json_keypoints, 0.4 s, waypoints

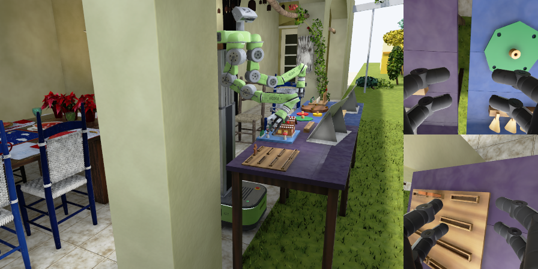R 370 -324 917, -42 -54 -73, -14 84 -53, 66, tips 18 -42 146, 18 39 147, -18 39 146, -18 -39 146. L 397 502 998, 0 0 -100, 0 100 0, 46, tips 18 31 131, 18 -31 131, -18 -30 131, -18 31 131. Base. Camera 890 -2220 1447, -46 84 -27, 88 47 -4
{"right": {"points": [419.6, -260.1, 1004.7, 375.8, -360.3, 939.3, 363.7, -288.7, 893.8], "thumb": [18.2, -42.5, 146.5], "index": [18.4, 39.2, 146.6], "middle": [-18.4, 39.3, 146.5], "ring": [-18.4, -39.2, 146.2]}, "left": {"points": [397.0, 503.0, 1117.9, 397.0, 535.5, 997.8, 397.3, 469.3, 998.1], "thumb": [18.1, 30.9, 130.9], "index": [18.4, -31.4, 130.8], "middle": [-18.4, -30.5, 131.0], "ring": [-18.4, 31.4, 131.0]}, "base": [0.0, 0.0, 0.000]}

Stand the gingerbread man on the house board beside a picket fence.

{"right": {"points": [398.9, -398.5, 1007.4, 367.0, -471.0, 907.1, 367.0, -386.3, 884.3], "thumb": [18.2, -42.1, 146.5], "index": [18.4, 42.2, 146.4], "middle": [-18.4, 42.3, 146.1], "ring": [-18.4, -41.9, 146.1]}, "left": {"points": [395.4, 502.4, 1118.7, 395.8, 535.4, 998.6, 395.4, 468.6, 998.8], "thumb": [18.1, 30.8, 130.8], "index": [18.4, -31.1, 130.7], "middle": [-18.4, -30.6, 130.9], "ring": [-18.4, 31.4, 130.9]}, "base": [0.0, -0.2, 0.000]}
